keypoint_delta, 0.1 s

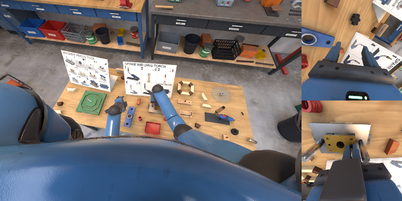R 46 857 383, 0 100 0, -100 0 -4, 9. L -213 786 371, -2 77 64, -19 -63 75, 65. Base. Camera 923, 0 90 44, 100 0 0

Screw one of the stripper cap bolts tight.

R501499500492501496510501502 L500500499500499501500499501 B500500500
